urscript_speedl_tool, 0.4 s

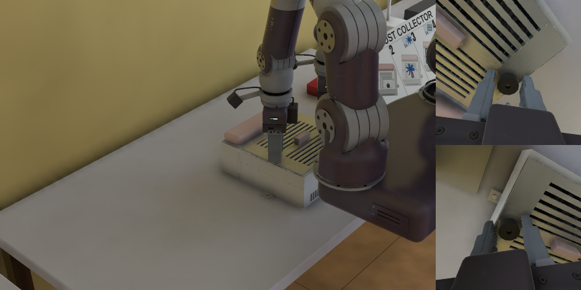R 220 823 1490, -1 100 0, -12 0 -99, 36. L 91 822 1352, 0 100 0, -14 0 -99, 36. Base. Camera 924, -2 51 86, 100 4 0

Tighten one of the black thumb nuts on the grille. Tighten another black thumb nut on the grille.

speedl(in_tool([0.000, 0.000, 0.000, -0.01, 0.00, -0.53]), a=5) # right
rq_move(157) # right
speedl(in_tool([0.000, 0.001, 0.002, -0.01, 0.01, -0.53]), a=5) # left
rq_move(157) # left
set_base([0.000, 0.000, 0.000])
